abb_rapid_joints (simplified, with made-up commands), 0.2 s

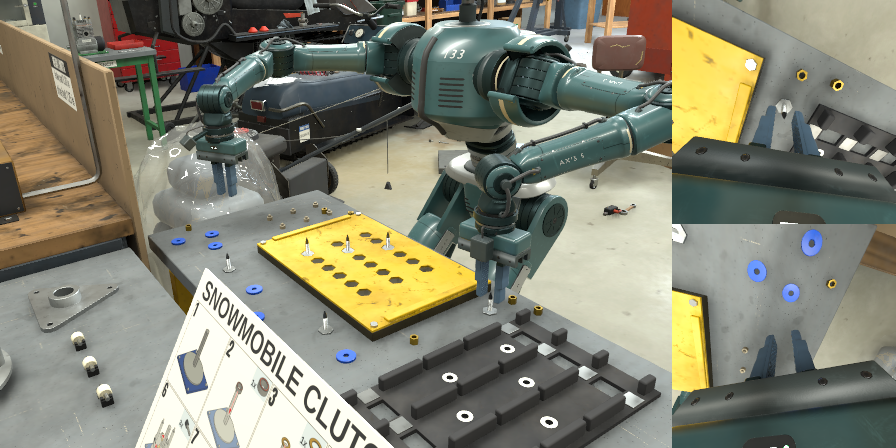R joints 95 30 -103 71 98 -82 11, 568 -197 100, -1 0 -100, 47 -88 0, 22. L joints 113 86 -129 114 84 -75 39, 352 419 41, 0 0 -100, -18 98 0, 24. Torso joints 312. Base. Camera 1050 1072 585, -47 -78 -40, -84 54 -5
T_ROB_R: MoveAbsJ [95.1,30.4,-102.8,70.6,97.8,-82.2,11.2], v10, fine, tool0;
T_ROB_R: g_MoveTo 22.1;
T_ROB_L: MoveAbsJ [112.7,86.5,-128.7,114.2,84.5,-74.7,38.6], v10, fine, tool0;
T_ROB_L: g_MoveTo 24.2;
Set_torso [312.5];
Set_base [0.0,0.0,0.0];

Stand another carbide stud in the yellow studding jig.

T_ROB_R: MoveAbsJ [95.3,30.5,-102.7,70.7,97.9,-82.4,11.2], v10, fine, tool0;
T_ROB_L: MoveAbsJ [110.5,85.6,-129.5,113.4,83.6,-71.7,38.9], v100, fine, tool0;
Set_torso [310.6];
Set_base [-0.1,0.0,0.0];
